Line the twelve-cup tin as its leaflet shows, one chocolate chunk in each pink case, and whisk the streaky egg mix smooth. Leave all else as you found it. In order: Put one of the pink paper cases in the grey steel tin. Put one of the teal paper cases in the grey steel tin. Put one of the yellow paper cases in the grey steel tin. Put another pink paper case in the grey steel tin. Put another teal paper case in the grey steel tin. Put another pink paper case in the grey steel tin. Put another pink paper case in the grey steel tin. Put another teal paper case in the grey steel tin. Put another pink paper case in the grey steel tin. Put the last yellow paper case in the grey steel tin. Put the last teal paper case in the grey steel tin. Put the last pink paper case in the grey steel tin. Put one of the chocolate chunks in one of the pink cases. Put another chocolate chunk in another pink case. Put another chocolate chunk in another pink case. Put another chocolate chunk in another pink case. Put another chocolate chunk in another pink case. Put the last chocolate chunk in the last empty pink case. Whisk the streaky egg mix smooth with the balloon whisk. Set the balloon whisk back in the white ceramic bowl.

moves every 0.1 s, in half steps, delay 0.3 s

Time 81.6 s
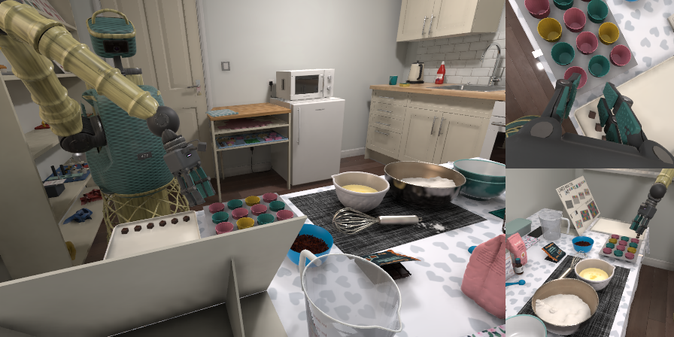C522 R456588415538591482457500410031e341462436

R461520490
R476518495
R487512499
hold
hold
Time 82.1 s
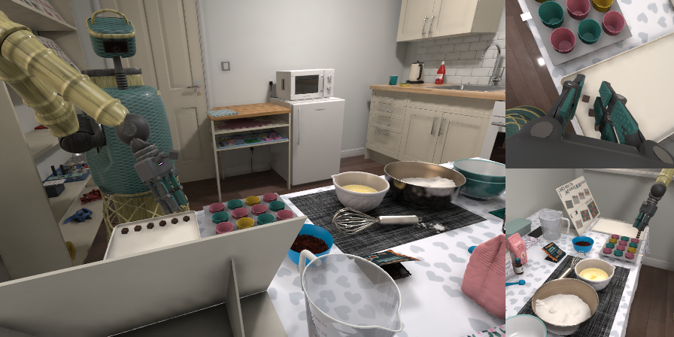C522 R439592411539590484462500407028e324462431

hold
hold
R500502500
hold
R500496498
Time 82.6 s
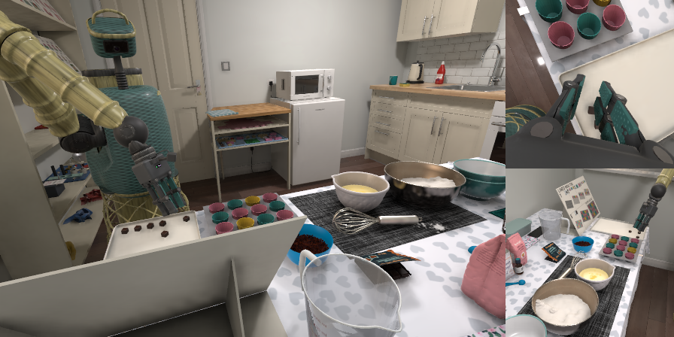C522 R438593411539591484462500407028e324462431

R500484492
R499478480
R497486458
R493498444
R494508448e475534463
